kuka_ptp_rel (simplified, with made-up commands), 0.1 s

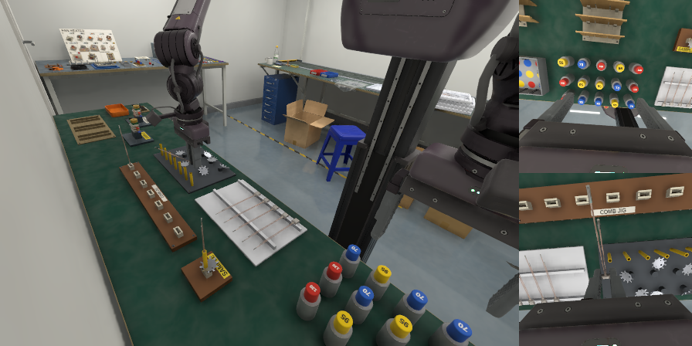R joints 85 56 -123 97 -54 -7 -50, 420 -310 85, -2 0 -100, 0 -100 0, 14. L joints 100 56 -116 117 -72 -3 149, 406 239 216, 0 0 -100, 0 -100 0, 110. Torso joints 873. Base. Camera 673 229 430, -57 -61 -54, -75 65 6

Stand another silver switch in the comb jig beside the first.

R: PTP_REL {A1 -1.02, A2 3.61, A3 -0.57, A4 0.34, A5 7.45, A6 -3.26, A7 -5.10}
R: GRIP(9.1)
L: PTP_REL {A1 -0.02, A2 -0.01, A3 -0.01, A4 -0.06, A5 0.02, A6 0.01, A7 -0.05}
